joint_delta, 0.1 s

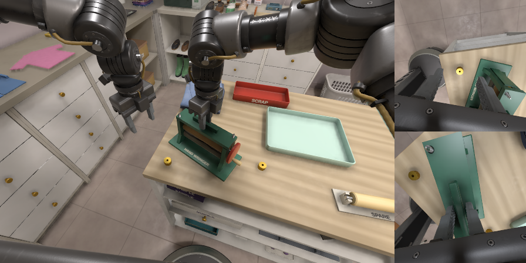R joints 112 -6 -113 81 -68 25 -59, 528 22 164, 0 0 -100, 84 -55 0, 22. L joints 123 28 -120 115 -66 20 50, 481 218 196, 0 0 -100, 84 -55 0, 62. Torso joints 737. Base. Camera 127 8 589, 65 7 -76, 10 -99 0

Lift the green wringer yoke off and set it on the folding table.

R500499499498501501496479
